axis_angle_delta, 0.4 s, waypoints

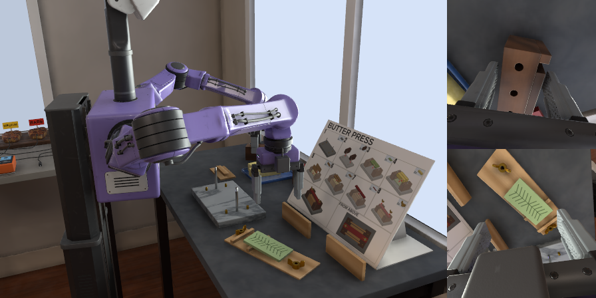R 421 -301 182, 0 0 -100, -100 -4 0, 94. L 526 427 49, 0 0 -100, 37 93 0, 62. Base. Camera 163 -1246 651, 13 93 -33, 99 -14 -3

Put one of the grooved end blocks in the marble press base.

right position: 0.0 0.0 0.0
left position: 0.0 0.0 0.0; gripper: 2.2
base: 0.0 0.0 0.0
